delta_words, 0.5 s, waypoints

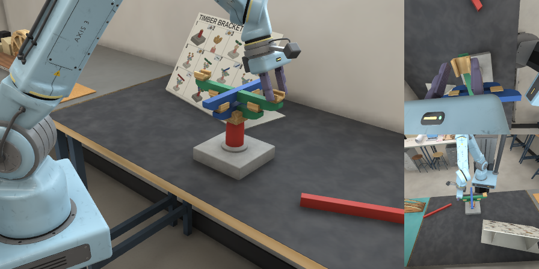R 151 323 844, 27 93 -25, -68 0 -74, 42. Base. Camera 1352, 0 45 90, 100 0 0

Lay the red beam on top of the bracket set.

R left 4 up 25 near 9 ccw 1 tipright 1 close 7 B500500500
